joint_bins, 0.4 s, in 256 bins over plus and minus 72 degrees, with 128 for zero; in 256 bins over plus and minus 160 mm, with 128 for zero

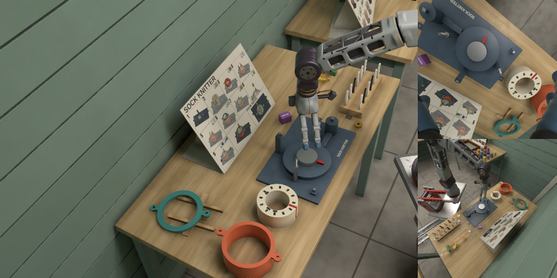R joints 14 8 109 0 63 -104, 748 -110 238, 0 0 -100, 0 100 0, 126, tips 18 -98 129, 18 99 131, -18 99 131, -18 -99 131. Torso joints 312. Camera 1029 940 1335, 2 -69 -72, -99 8 -10

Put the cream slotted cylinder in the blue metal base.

113 142 124 128 118 142 255 128 130 130 128 127 129 128 127 129 128 129 129 128
